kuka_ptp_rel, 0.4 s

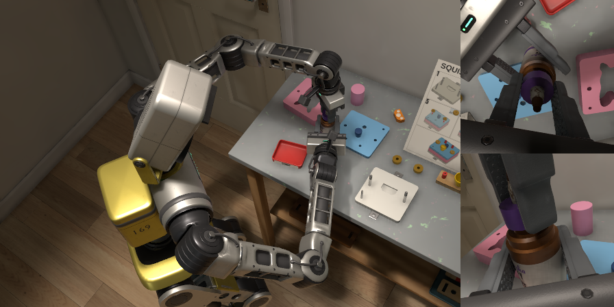R joints 49 19 -70 83 -107 5 -21, 541 116 106, 50 86 -10, 87 -50 0, 43. L joints 89 21 -81 72 -94 98 -129, 533 102 157, 1 0 -100, -1 100 0, 32. Torso joints 375. Base. Camera 100 -748 1409, 8 56 -82, 92 -35 -15

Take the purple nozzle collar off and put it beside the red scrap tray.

R: GRIP(31.7)
L: PTP_REL {A1 0.01, A2 -0.11, A3 0.11, A4 -0.19, A5 -0.07, A6 0.14, A7 6.33}
L: GRIP(21.2)
